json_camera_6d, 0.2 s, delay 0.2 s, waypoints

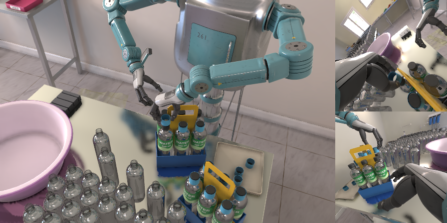R -54 -67 1251, 73 66 17, -42 64 -64, 77, tips 15 1 124, 22 93 125, 4 92 125. L -6 20 1032, -2 71 71, 99 11 -8, 28, tips 15 -25 124, 21 -68 125, 4 -68 125. Base. Camera 1003, 2 -71 -71
{"right": {"position": [-0.054, -0.067, 1.251], "rotation": [0.536, -0.398, -0.744, -0.422, 0.637, -0.645], "gripper": 0.077, "thumb": [0.015, 0.001, 0.124], "index": [0.022, 0.093, 0.125], "middle": [0.004, 0.092, 0.125]}, "left": {"position": [-0.006, 0.020, 1.032], "rotation": [0.129, -0.699, 0.703, 0.991, 0.107, -0.076], "gripper": 0.028, "thumb": [0.015, -0.025, 0.124], "index": [0.021, -0.068, 0.125], "middle": [0.004, -0.068, 0.125]}, "base": [0.000, 0.000, 0.000]}

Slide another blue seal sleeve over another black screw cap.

{"right": {"position": [-0.054, -0.067, 1.251], "rotation": [0.539, -0.401, -0.741, -0.415, 0.639, -0.647], "gripper": 0.077, "thumb": [0.015, 0.000, 0.124], "index": [0.022, 0.093, 0.125], "middle": [0.004, 0.093, 0.125]}, "left": {"position": [-0.005, 0.027, 1.039], "rotation": [0.129, -0.699, 0.703, 0.991, 0.106, -0.076], "gripper": 0.014, "thumb": [0.016, -0.031, 0.123], "index": [0.021, -0.064, 0.124], "middle": [0.004, -0.067, 0.125]}, "base": [0.000, 0.000, 0.000]}
